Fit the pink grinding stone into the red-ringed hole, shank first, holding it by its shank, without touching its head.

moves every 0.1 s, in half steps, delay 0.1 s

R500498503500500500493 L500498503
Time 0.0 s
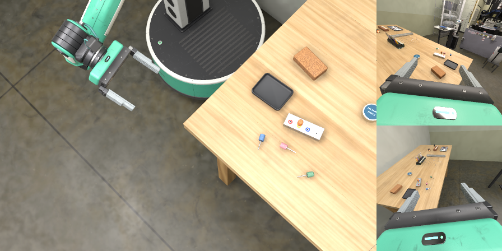C571 R452758360579536451452488413110e386820423 L580777454485521403401503516110e579849547

R516502499491496509500
R537510492481490521484
R564520486469480537500
R587530481457470550486
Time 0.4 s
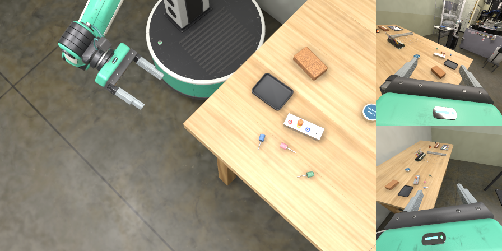C571 R460761357577542452462470412089e384815421 L580777454485521403401503516110e579849547

R601538476452464557500
R603544475451460559486
R595544479455458554500e489402450
R585542484461458548500e506418450
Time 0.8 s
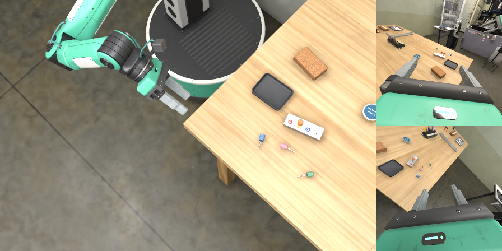C571 R481771352569558457508434425061e379796411 L580777454485521403401503516110e579849547

R578542484464460543487e544464448
R584548481463454545500e585508442
R596556482463446549486e609522440
R603560482461442551500e615516444
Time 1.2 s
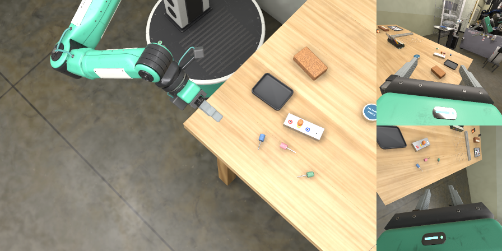C571 R499782347561570463554429455034e394793399 L580777454485521403401503516110e579849547

R602560484464440551493e612510452
R598564486468436548500e609504460
R597568488469434547500e609502467
R595572487470432545500
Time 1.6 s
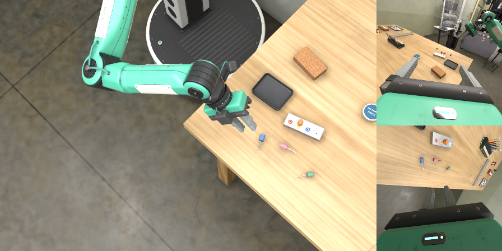C571 R520797343549582470587450504027e417794390 L580777454485521403401503516110e579849547

R594576488474430543500
R590580490477428543500
R583584493481428541500
R572584495485430536500
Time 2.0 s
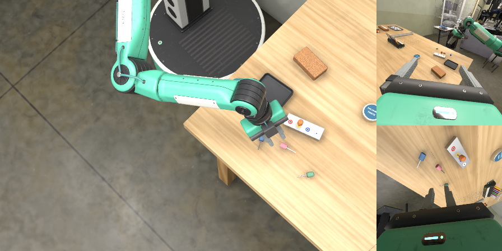C571 R539815340534591478581483557027e439792387 L580777454485521403401503516110e579849547

R558580497488436531500
R534564500492452521500
R516542502495468514500e537508507
R503520502498484506500
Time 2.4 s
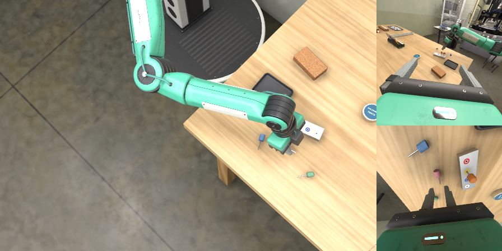C571 R548829339525595484556500583027e451792387 L580777454485521403401503516110e579849547

R502506504
hold
hold
hold
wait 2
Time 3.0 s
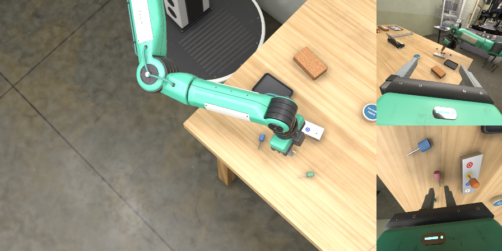C571 R548830340525596484554500584027e452793387 L580777454485521403401503516110e579849547

hold
hold
R498496503
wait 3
R499514504498498499500
R500530507
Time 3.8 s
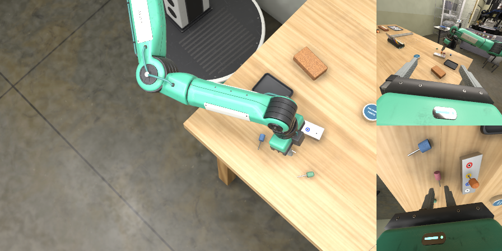C571 R548830340525596484554500584027e451793388 L580777454484521403401503516110e579849547

R498534506
R500524503
R500514503
hold
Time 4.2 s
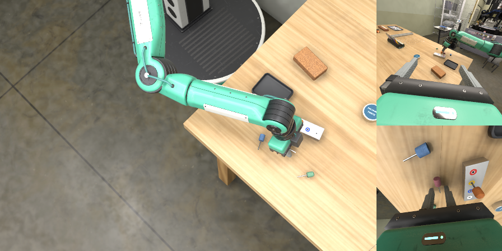C571 R548837341525595484553500585027e451795388 L580777454485521403401503516110e579849547

hold
hold
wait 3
R499498502500498500474
hold
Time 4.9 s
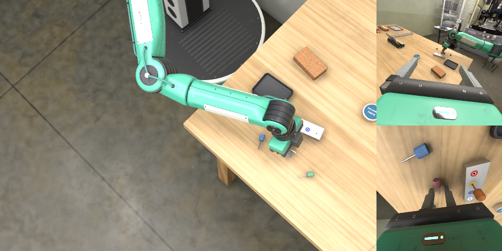C571 R548837341525595484553500585025e451796388 L580777454484521403401503516110e579849547

hold
hold
R499490502504508498500
R498478503512522494500
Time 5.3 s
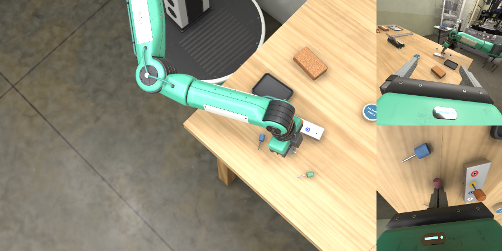C571 R548837341525595484553500585002e451795388 L580777454485521403401503516110e579849547

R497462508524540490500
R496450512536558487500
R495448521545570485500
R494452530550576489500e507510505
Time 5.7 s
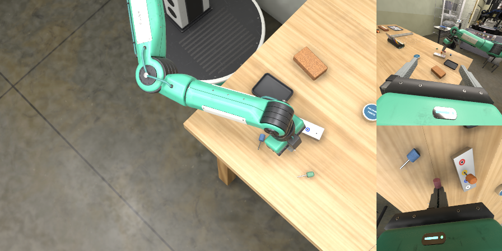C571 R547829342530595495578479559002e451794388 L580777454484521403401503516110e579849547

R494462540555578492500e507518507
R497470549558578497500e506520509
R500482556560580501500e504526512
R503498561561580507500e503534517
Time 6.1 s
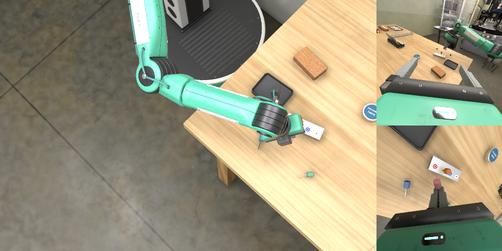C571 R547822351537592514593463494002e451799390 L580777454484521403401503516110e579849547

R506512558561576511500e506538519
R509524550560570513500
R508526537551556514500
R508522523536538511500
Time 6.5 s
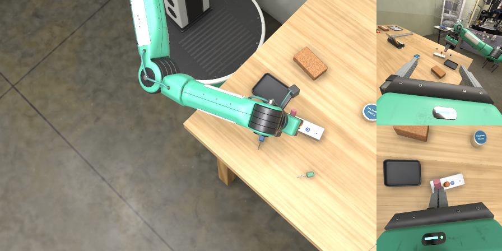C571 R548825362543585531575487435002e452807394 L580777454484521403401503516110e579849547

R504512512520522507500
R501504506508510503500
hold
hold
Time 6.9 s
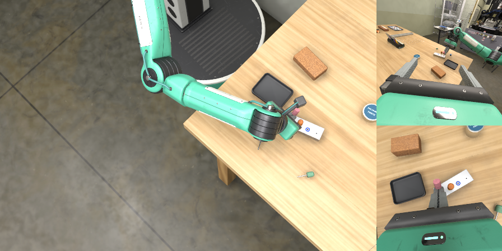C571 R549828364544582537565500424002e452808395 L580777454484521403401503516110e579849547

hold
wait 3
R499498502498500503500
R500502500493502510500
R503504500487502515500
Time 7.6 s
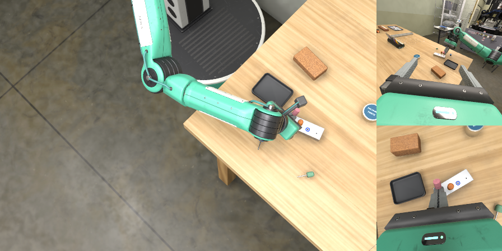C571 R549828363541584534564500423002e453807394 L580777454485521403401503516110e579849547

R503506500486502517500
R503504500489502512500
R502502501
R499502502499500502500
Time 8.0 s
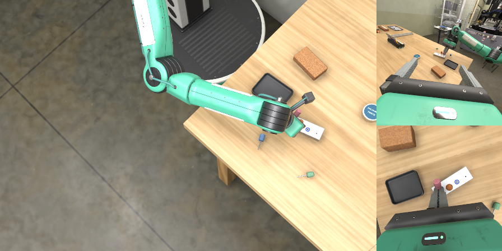C571 R550830363534590528563500423002e455805394 L580777454484521403401503516110e579849547

R499504502
hold
R500502503
R499502502
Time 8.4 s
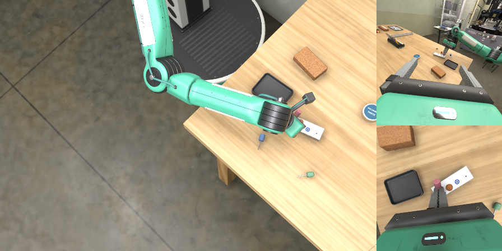C571 R550830363534590528563500423002e455806394 L580777454485521403401503516110e579849547

R499502502
R499502502
hold
R499498502
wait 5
R500500503
hold
R502500504
R502500504501500498500
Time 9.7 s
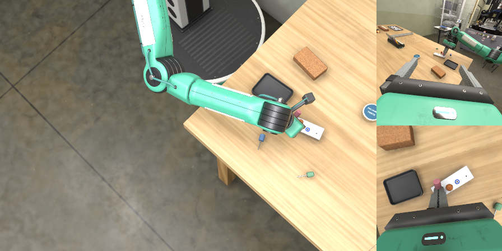C571 R550831363534590528563500423002e455806394 L580777454484521403401503516110e579849547

R502500504507502490500
R500498503515504482500
R497498500518506478500
R497498500517508476500
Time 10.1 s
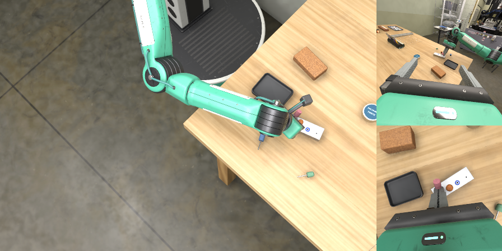C571 R550831363542584533562500421002e452809395 L580777454484521403401503516110e579849547

R497498500517508476500
R497498500517506476500
R498498499517506476500
R498498499515506479500
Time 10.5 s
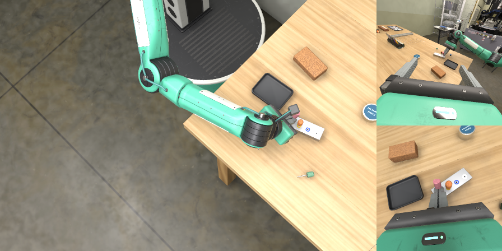C571 R550831363558571541558500418002e448815398 L580777454484521403401503516110e579849547

R497500500509504487500
R499500502
hold
hold
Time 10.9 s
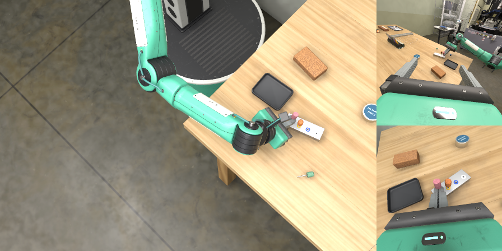C571 R549831363565563543555500417002e447817399 L580777454485521403401503516110e579849547

R499500502501508498500
R499500502502516494517
hold
R499500502501504498500
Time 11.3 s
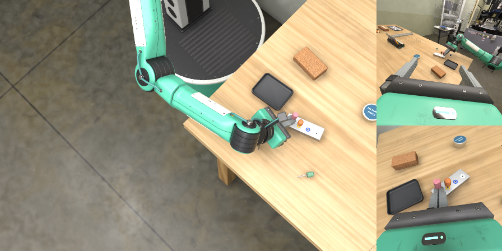C571 R549831363569560539549499413018e444819401 L580777454484521403401503516110e579849547

hold
R499498502
R491496499
R483498493
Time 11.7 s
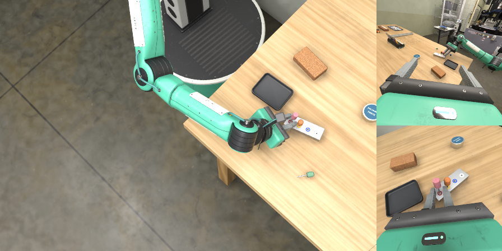C571 R549831362570560539549500413019e444819401 L580777454485521403401503516110e579849547

R474500484
R470500476
R475504473e502494497
R487506476
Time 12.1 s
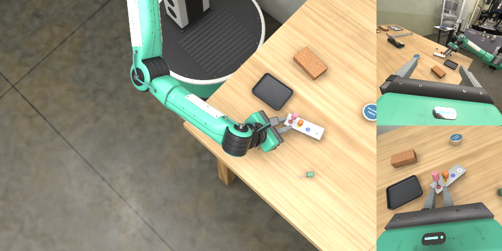C571 R544831358570560539549500413019e442818400 L580777454484521403401503516110e579849547

R512504496
R530500514
R524498517
hold
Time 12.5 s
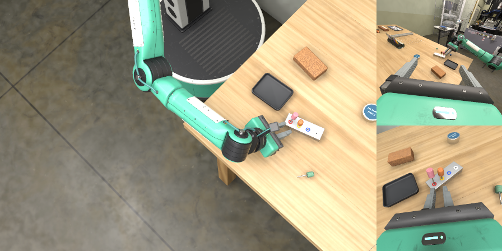C571 R546832357570560539549500413019e445818400 L580777454485521403401503516110e579849547

hold
hold
hold
hold
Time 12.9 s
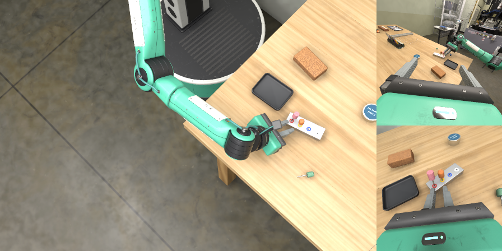C571 R547832358570560539549500413019e445818400 L580777454484521403401503516110e579849547

hold
hold
R485502490
R475504480
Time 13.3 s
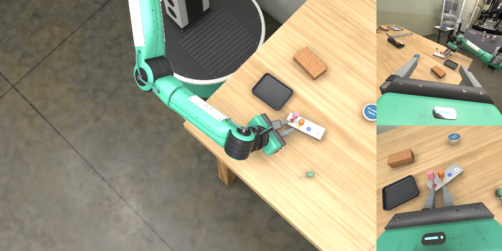C571 R547832358570560539549500413019e444818400 L580777454485521403401503516110e579849547

R504500498
R537496521
R521492515
R486492495
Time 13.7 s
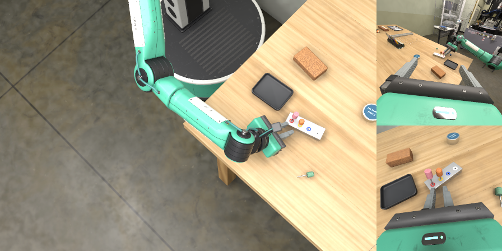C571 R549833358570560539549500413019e446817400 L580777454485521403401503516110e579849547

R478494489
hold
hold
hold
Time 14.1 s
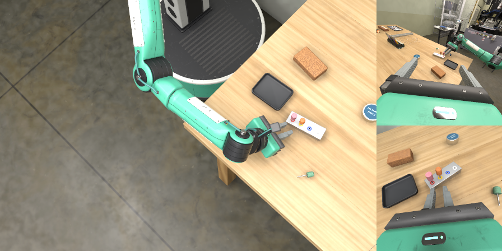C571 R546832356570560539549500413019e444817400 L580777454485521403401503516110e579849547

hold
hold
hold
hold
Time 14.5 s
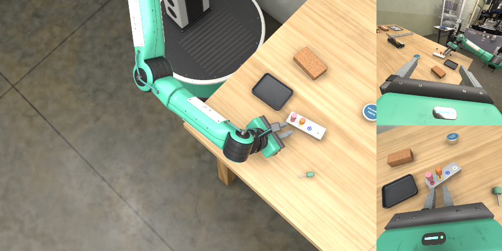C571 R546832356570560539549500413019e444817400 L580777454485521403401503516110e579849547

R483490493
R466480483500500500521
R450460474
R448448473500500500531e480480486
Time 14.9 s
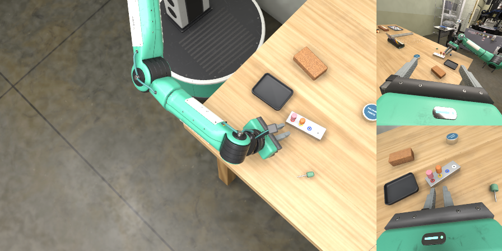C571 R541830353570560539549500413036e441815398 L580777454484521403401503516110e579849547

R459452481e489482487
R477468491
R491482496
hold
